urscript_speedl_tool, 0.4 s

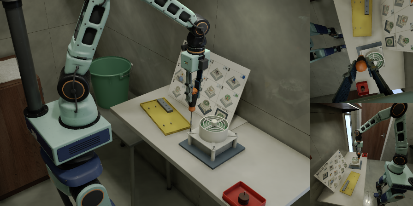R 147 697 1158, 0 100 0, 76 0 65, 31. Base. Camera 955, 0 54 84, 100 0 0

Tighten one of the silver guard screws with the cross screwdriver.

speedl(in_tool([0.004, 0.003, 0.001, 0.00, 0.01, -2.22]), a=5)
rq_move(254)
set_base([0.000, 0.000, 0.000])
